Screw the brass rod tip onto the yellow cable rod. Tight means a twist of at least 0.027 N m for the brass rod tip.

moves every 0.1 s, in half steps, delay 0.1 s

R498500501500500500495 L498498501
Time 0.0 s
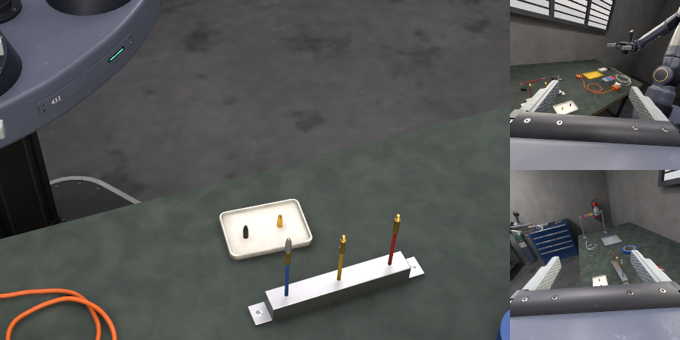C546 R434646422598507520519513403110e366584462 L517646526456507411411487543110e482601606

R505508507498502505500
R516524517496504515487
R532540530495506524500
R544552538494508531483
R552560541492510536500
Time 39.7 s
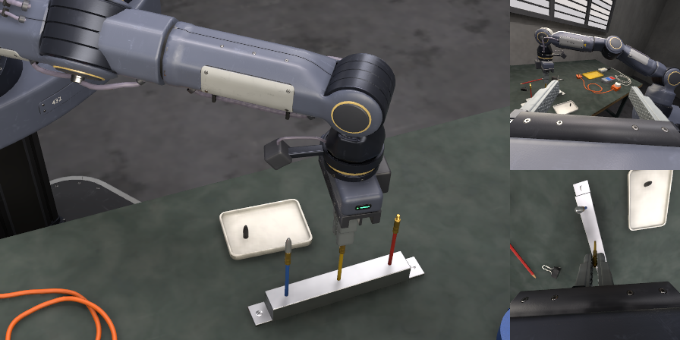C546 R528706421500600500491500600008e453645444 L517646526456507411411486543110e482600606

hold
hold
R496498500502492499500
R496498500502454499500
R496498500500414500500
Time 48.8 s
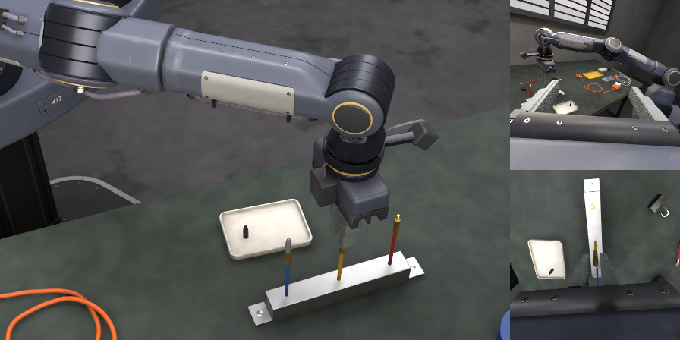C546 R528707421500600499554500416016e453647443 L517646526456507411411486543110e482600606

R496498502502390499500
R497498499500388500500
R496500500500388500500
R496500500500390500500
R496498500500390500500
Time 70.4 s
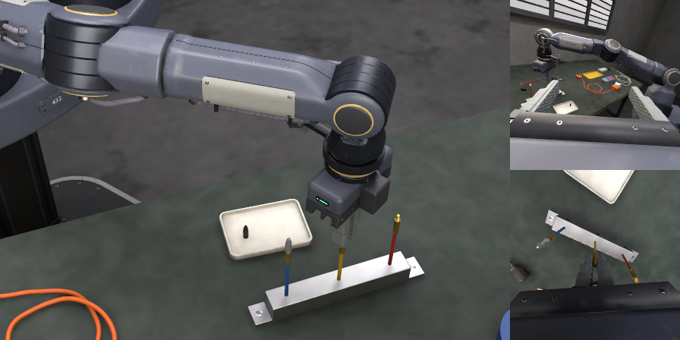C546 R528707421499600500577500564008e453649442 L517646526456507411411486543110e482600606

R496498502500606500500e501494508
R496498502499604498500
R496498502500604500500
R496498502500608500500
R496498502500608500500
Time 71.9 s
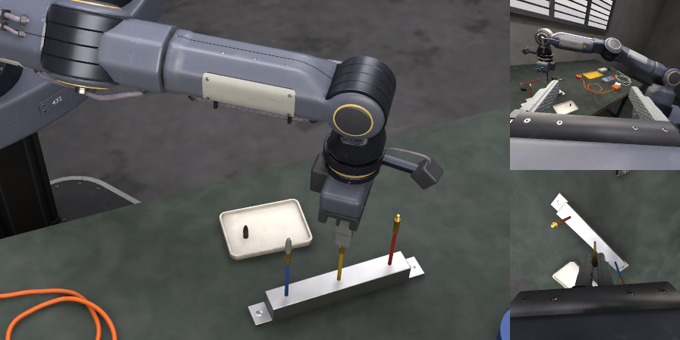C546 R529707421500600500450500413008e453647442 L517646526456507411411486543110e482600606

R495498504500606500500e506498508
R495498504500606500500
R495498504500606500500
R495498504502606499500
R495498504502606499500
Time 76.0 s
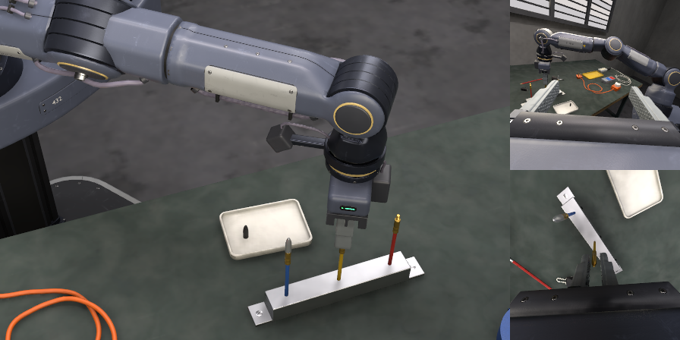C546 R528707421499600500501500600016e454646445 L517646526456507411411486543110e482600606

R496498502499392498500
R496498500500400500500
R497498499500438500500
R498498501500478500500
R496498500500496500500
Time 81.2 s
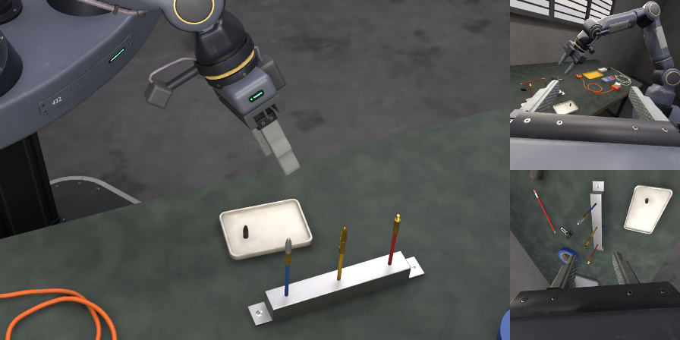C546 R509682430543588481465536586055e411600439 L517646526456507411411486543110e482601606

hold
hold
hold
hold
hold
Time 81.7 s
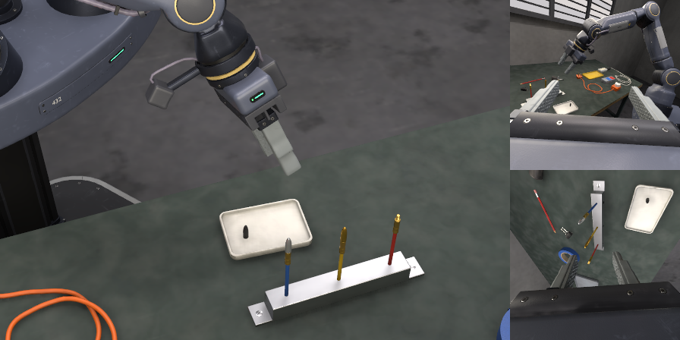C546 R509681430543588481465536586055e411600439 L517646526456507411411486543110e482601606

hold
hold
hold
hold
hold
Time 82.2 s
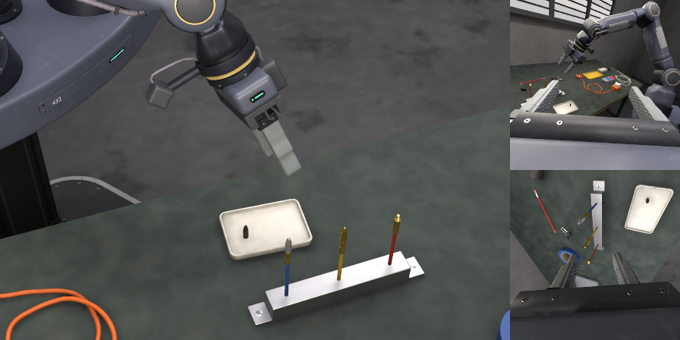C546 R509681430543588481465536586055e411600439 L517646526456507411411486543110e482601606

done
